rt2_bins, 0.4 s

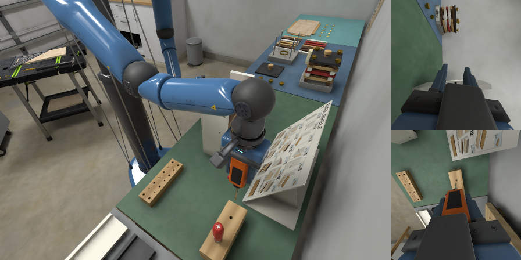R 684 -256 1115, -1 -1 -100, 100 -2 -1, 46. L 315 298 958, 80 59 2, 12 -20 97, 40. Base. Camera 779 -545 1557, -44 56 -70, 83 56 -7

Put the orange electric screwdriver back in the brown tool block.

0 128 128 112 128 128 128 155 128 128 113 128 128 128 146 128 128 128
